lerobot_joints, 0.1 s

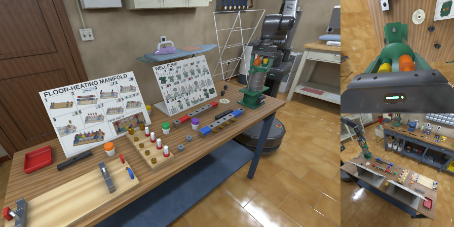R joints -15 44 67 0 69 26, 638 88 1011, 0 0 -100, -19 -98 0, 90. Torso joints 486. Base. Camera 1655 383 1297, -59 -61 -52, -70 71 -4
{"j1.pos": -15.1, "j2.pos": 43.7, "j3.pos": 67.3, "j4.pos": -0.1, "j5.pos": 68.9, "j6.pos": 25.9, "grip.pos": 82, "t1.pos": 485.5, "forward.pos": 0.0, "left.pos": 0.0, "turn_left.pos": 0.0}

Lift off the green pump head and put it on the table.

{"j1.pos": -15.1, "j2.pos": 42.9, "j3.pos": 66.5, "j4.pos": -0.1, "j5.pos": 70.5, "j6.pos": 25.9, "grip.pos": 73, "t1.pos": 485.6, "forward.pos": 0.0, "left.pos": 0.0, "turn_left.pos": 0.0}
